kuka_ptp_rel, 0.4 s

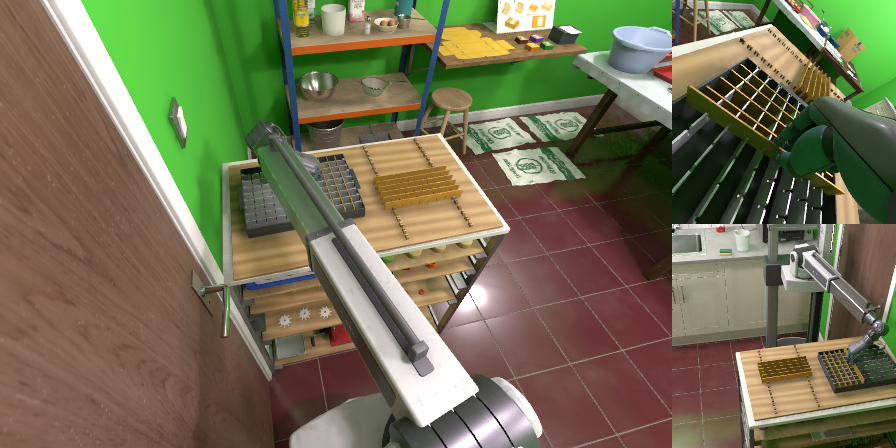R joints -17 87 295 -37 -96 103, 810 115 954, 0 -3 -100, 5 -100 3, 0, tips 14 41 122, 24 54 121, 6 54 123, -8 28 64, -17 31 56. Torso joints 698. Base. Head -10 50. Camera 30 159 1673, 63 -11 -77, -17 -99 0

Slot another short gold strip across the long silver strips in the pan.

PTP_REL {A1 -0.01, A2 -0.67, A3 0.2, A4 0.04, A5 0.53, A6 0.42}
SET_thumb({thumb_x -0.5, thumb_y -11.0, thumb_z 5.1})
SET_index({index_x 1.3, index_y 4.5, index_z 1.6})
SET_middle({middle_x 0.4, middle_y 5.9, middle_z 2.9})
